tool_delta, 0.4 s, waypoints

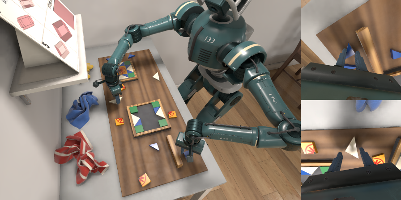R -200 792 673, 0 100 0, -46 0 89, 53. L 160 805 351, 0 100 0, -91 0 42, 27. Base. Camera 842, -1 77 64, 100 1 0

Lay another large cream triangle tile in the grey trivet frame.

R500500500 L474539456500500459490 B500500500
